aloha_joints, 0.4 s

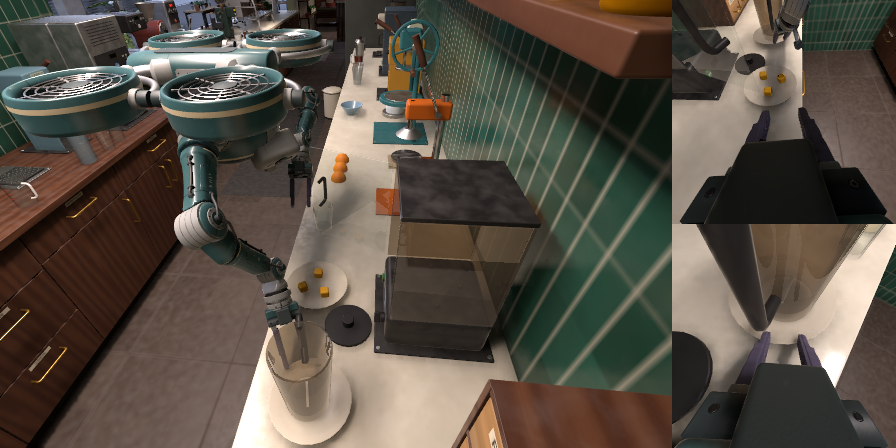R joints 41 69 -104 93 7 -61 142, 258 -488 31, 33 -61 -72, -88 -48 0, 40. L joints 60 51 -110 134 23 -23 26, 194 -24 172, 10 -80 -59, -99 -13 0, 42. Torso joints 753. Camera 424 -892 798, -10 77 -63, 99 11 -3
[1.042, 0.887, -1.915, 2.340, 0.408, -0.404, 0.454, 0.52, 0.717, 1.204, -1.811, 1.623, 0.118, -1.062, 2.470, 0.50, 0.753]

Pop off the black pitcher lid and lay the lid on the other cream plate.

[1.044, 0.886, -1.915, 2.340, 0.409, -0.405, 0.455, 0.52, 0.722, 1.203, -1.803, 1.573, 0.128, -1.018, 2.451, 0.49, 0.753]
